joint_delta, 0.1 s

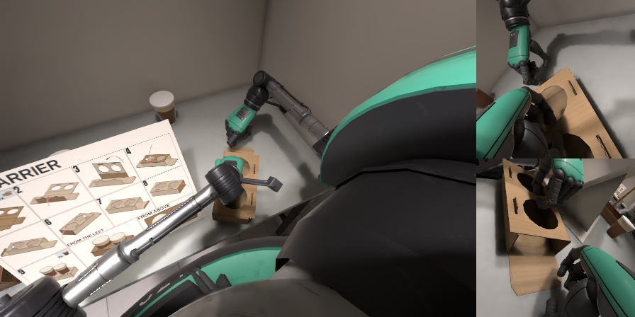R joints 26 33 -8 62 74 -98 -106, 434 -324 20, -1 9 -100, -16 98 9, 21, tips 17 22 106, 17 71 107, 7 44 74, -10 40 66, -21 39 59. L joints 40 1 -86 94 9 -71 52, 300 -211 49, -1 0 -100, -77 64 0, 6, tips 17 -31 106, 18 -60 107, 6 -43 69, -10 -41 62, -22 -40 56. Torso joints 328. Base. Head -36 54. Camera 79 -43 593, 44 -35 -83, -59 -81 3

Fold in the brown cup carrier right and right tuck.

R490497502493498515495499t500500500i500500500m500500500r500500500l500500500 L500500500497502502499497t501499499i500504499m500500500r500500500l501500499 B500500500
